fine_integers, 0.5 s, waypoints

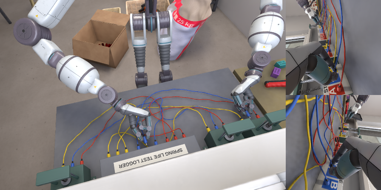R 668 -101 60, 86 15 -50, -16 99 2, 0, tips 20 44 153, 24 72 156, 9 56 79. L 581 407 58, 86 15 -50, -18 98 -2, 0, tips 21 -44 152, 24 -73 154, 9 -56 78. Camera 966 -83 828, -57 -1 -82, 6 100 -6
66784,-10102,5981,-1572,20862,1196,0,2041,4380,15339,2436,7175,15569,870,5598,7872,58068,40679,5786,-2021,20810,889,0,2092,-4414,15237,2422,-7251,15446,882,-5557,7823

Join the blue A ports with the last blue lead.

67967,-9579,5346,-1594,20930,1247,5,2240,5079,15139,2536,6375,15269,871,5613,7849,59362,40859,5265,-1979,20864,850,2,2191,-5013,15087,2471,-6551,15296,881,-5557,7812
